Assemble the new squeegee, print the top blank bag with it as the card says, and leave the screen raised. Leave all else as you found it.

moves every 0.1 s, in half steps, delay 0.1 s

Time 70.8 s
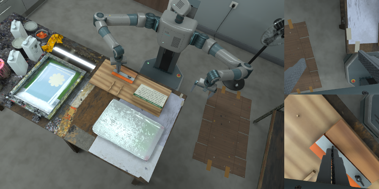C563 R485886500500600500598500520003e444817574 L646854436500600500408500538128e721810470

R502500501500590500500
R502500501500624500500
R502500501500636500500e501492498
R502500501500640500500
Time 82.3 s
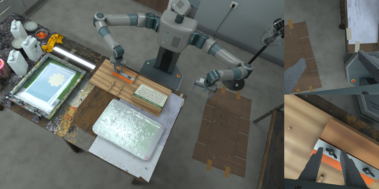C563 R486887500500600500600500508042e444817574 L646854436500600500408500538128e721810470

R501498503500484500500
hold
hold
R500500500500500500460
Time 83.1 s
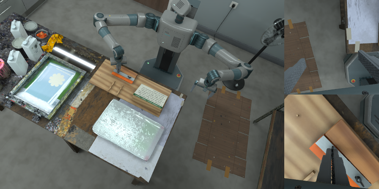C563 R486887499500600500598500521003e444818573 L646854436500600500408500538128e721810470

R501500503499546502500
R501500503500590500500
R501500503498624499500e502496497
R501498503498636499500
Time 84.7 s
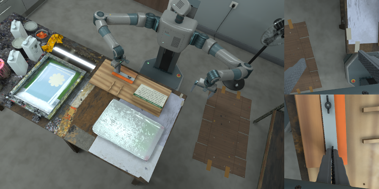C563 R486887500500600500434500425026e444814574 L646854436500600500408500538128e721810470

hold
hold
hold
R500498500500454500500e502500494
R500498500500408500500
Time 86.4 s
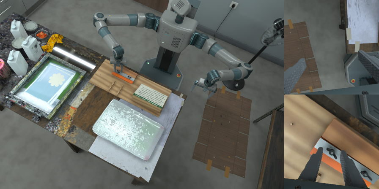C563 R485887500500600500599500514042e444818573 L646854436500600500408500538128e721810470

R502498501500484500500
R502498501
hold
R499498502497500501460
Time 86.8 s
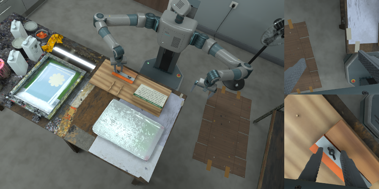C563 R486887499500600500598500521042e444818573 L646854436500600500408500538128e721810470

R499498502497500501460
R501498503500500500475
hold
R502500501500508500500e501492498
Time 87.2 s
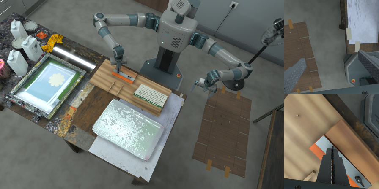C563 R485887499500600500598500521003e444818574 L646854436500600500408500538128e721810470

R501500503500546500500
R501500503500590500500 L494500505499498502460
R501500503500624500500 L461506522500492507460
R501500503500636500500e503494492 L422512544501486516460
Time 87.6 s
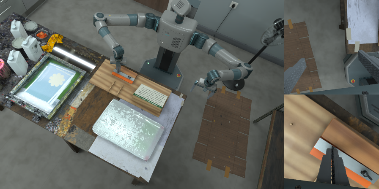C563 R485887499500600500598500479003e444817574 L645854437499600500407499537098e720810470

R501500503500640500500 L394514559501482523460
R501498503500640500500e503486495 L384516564500480524460
R501498503500640500500 L383516565500480524460
R501498503500640500500 L381518564502478526460e463498477
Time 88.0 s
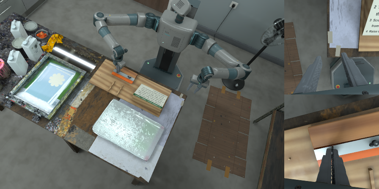C563 R485887500500600500550500414003e444816574 L626857447486599499404487526020e715810466

R502498501500640500500 L381516564502478526480e461496476
R502498501500640500500 L381516564501478527500e455498474
R502498501500640500500 L381516564501480527500e447500471
R502498501500634500500 L381516564502480526500e442502468
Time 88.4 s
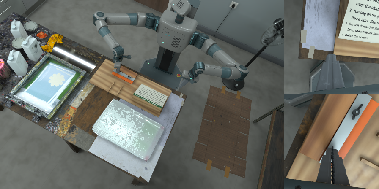C563 R485887500500600501470500405003e444814573 L605861457472596497405473514000e708809462

R502498501500594500500 L382514562502480526500e435498468
R502498501500550500539 L384514564502480526500e426502466
L384514564500482524500e417502465
R502498501500496500500 L384514564500482524500e406498467
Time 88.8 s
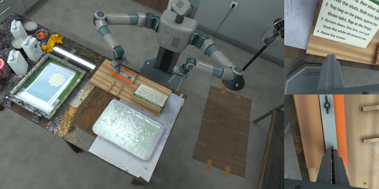C563 R486887500500600501434501425032e445814573 L585863468460591493408460503000e695809456

R501498503500454500500 L382514562501482523500
R501498503500408500500 L384516564501482523500
R501498503500376500500e499508497 L385516562501482523500
R500498500500364500500 L385514562501482523500
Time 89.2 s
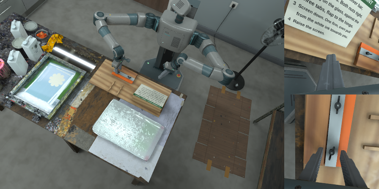C563 R485887500500600501470501405042e444815573 L565866478450586489414449493000e676809451

R502498501498360499500 L386514560501482523500
R502498501500360500500e499506497 L388514561500484522500e361524490
R502500501500360500500 L387514563500484522500e357528497
R502498501500360500500 L389514560500484522500e358532505
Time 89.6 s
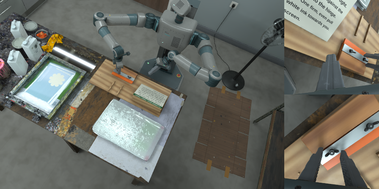C563 R485887500500600500550500414042e444816574 L545869489441579483422439484000e652812449

R502498501500360500500 L396520553501484520500e371542509
R502498501500360500500 L407530543500486517500
R503496499500360500500 L429544529499490512500
R504496501500368500500 L448556513500494507500
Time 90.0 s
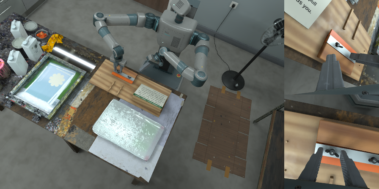C563 R485887500500600500598500479042e444817573 L528874497435573478430432478000e631820451

R504498501500406500500e501504496 L461568500
L470570494501500503500
R502498501499484502500 L482550495
hold
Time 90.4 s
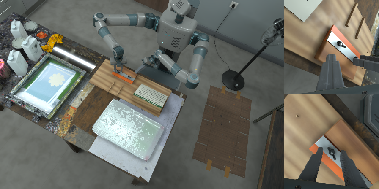C563 R485887499500600500598500520042e444818573 L522886496434572478432431477000e625830452

hold
R503496502500500500460
R502498501500500500460 L503498502
R502498501500500500469
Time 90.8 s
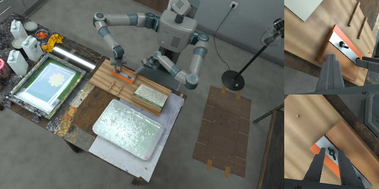C563 R485887500500600500598500521003e444817574 L521887496434572478432431477000e625831452

hold
hold
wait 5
L503504499
L503514499
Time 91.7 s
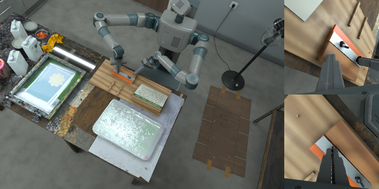C563 R485887500500600500598500521003e444818574 L521887496434572478432431477000e626831452

L503522499
L502528501
L503530502
hold
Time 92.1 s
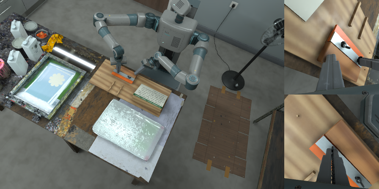C563 R485887500500600500598500521003e444818574 L522888496433571477433429477000e626833451

hold
hold
R503498499500542500500 L502532501
R502498501500584500500
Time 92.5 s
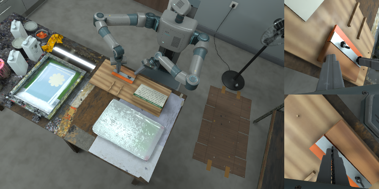C563 R485887500500600500598500520003e444818573 L522888496432570477434428478000e626834451

R502498501500618500500e501494498 L502530501
R502498501500624500500
R502498501500614500500 L502528501
R502498501500602500500
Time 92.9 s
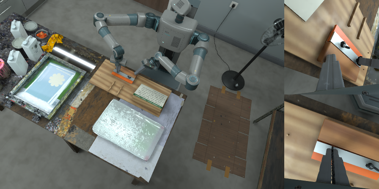C563 R485887500499600500590501457003e444817573 L522888496432570477434428478000e626834451

R502498501498594499500e503490499
R502498501498590499500
R502498501500590500500
R502498501500586500500
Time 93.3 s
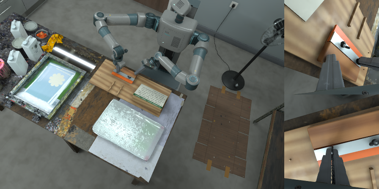C563 R485887500500600500555500417003e444816574 L522888496432570477434428478000e626834451

R503498499500572500500
R503498499500554500500
R501498498500540500500
R501498498500534500500
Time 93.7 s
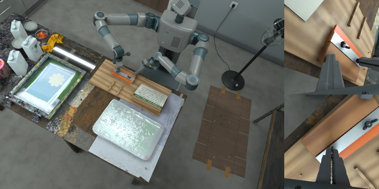C563 R485887500500600500520500402005e444816573 L522888496432570477434428478000e626834451

R501498498500534500500
R501498498500534500500
R500498500500534500500
R500498500500534500500e501492498
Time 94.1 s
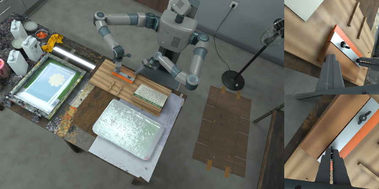C563 R485887500500600501503501400007e444816573 L522888496432570477434428478000e626834451

R500498500500534500500
R501498498500534500500
R501498498500534500500
R501498498500536500500
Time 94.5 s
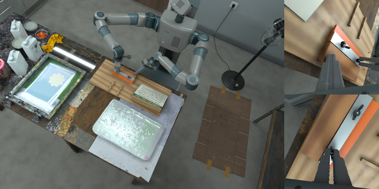C563 R485887500500600501487501401008e444815573 L522888496432570477434428478000e626834451

R501498498498536499500
R501498498498536499500
R500500500500496500500
hold
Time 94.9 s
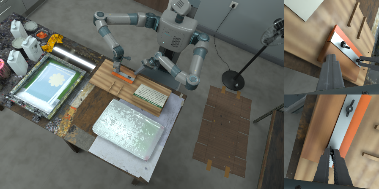C563 R485887500500600500471500404010e444815573 L522888496432570477434428478000e626834451

hold
hold
hold
R500500500500504500534
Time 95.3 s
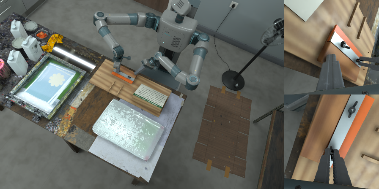C563 R485887500500600501480501402008e444815573 L522888496432570477434428478000e626834451

hold
hold
hold
R503496499
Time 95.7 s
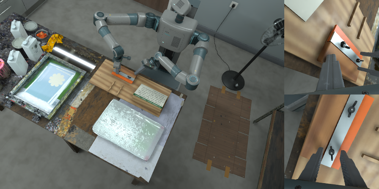C563 R485887500500600501478501402042e444815573 L522888496432570477434428478000e626834451

R503484499
R507472497500502500500
R526470486500510500500
R552474473500518500500e519476450
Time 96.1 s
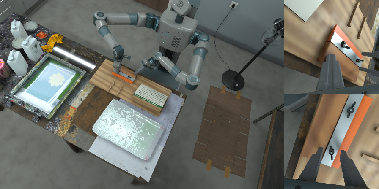C563 R486884499500600501477501403042e445814572 L522888496432570477434428478000e626834451

R580484458499526502500e529472425
R597492450499530502500e538474409
R604496447500534500500e545476402
R600494450500532500500
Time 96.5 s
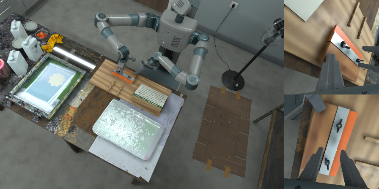C563 R499882492499600500463500407042e451809558 L522888496432570477434428478000e626834451

R570494465500524500500
hold
hold
R502500501
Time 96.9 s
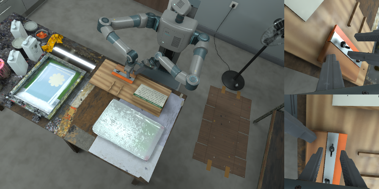C563 R510881487499600501451500413042e455807550 L522888496432570477434428478000e626834451

hold
R500502500
R497518501
R494532501
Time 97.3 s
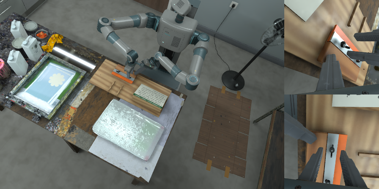C563 R510881487499600500451500413042e455807550 L522888496432570477434428478000e626834451

R494536501
R497528501
hold
hold
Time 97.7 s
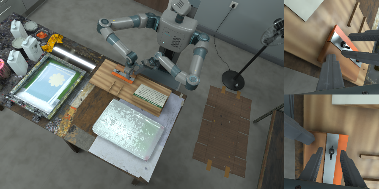C563 R510887487499600501451500413042e454810550 L522888496432570477434428478000e626834451

hold
R500500500498500499460
R500500500498500499460
R500500500500500500475
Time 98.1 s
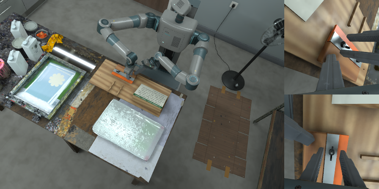C563 R510887487499600500451500413009e454811550 L522888496432570477434428478000e626834451

hold
hold
hold
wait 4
R501500498500538500500
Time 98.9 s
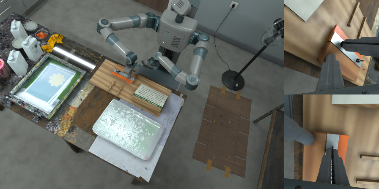C563 R510887487500600500451500413003e454811550 L522888496432570477434428478000e626834451

R501500498500576500500e504490498
R501500498500606500500
R501500498500616500500
R500500500500618500500e503488499
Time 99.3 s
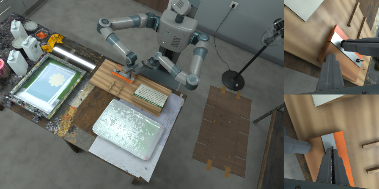C563 R510887487500600500414500449003e455809550 L522888496432570477434428478000e626834451

R500500500500618500500
R500500500500616500500
R501500498500614500500e507484497
R501500498500604500500
